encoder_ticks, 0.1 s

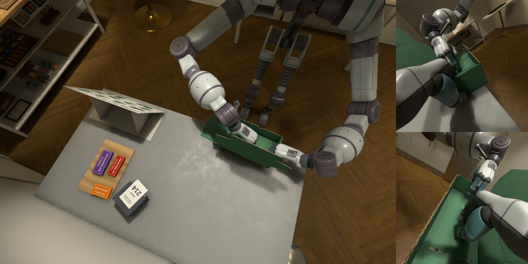R joints 81 44 -67 103 84 -60 -29, 671 -60 874, 0 1 -100, 21 98 1, 20, tips 21 37 154, 30 78 154, 6 78 154. L joints 62 31 -33 91 89 -85 -61, 693 101 876, -2 -20 -98, 10 97 -20, 4, tips 21 -48 152, 30 -72 153, 5 -73 154. Torso joints 466. Base. Camera 1076 -120 1893, -34 -18 -93, -36 93 -5
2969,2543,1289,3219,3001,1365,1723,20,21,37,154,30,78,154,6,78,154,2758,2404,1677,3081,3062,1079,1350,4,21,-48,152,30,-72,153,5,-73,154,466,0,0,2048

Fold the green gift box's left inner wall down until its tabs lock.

2957,2544,1289,3213,3004,1380,1707,22,19,36,154,30,78,154,6,78,154,2754,2400,1688,3073,3081,1081,1341,0,24,-68,143,30,-61,149,6,-68,152,465,0,0,2048
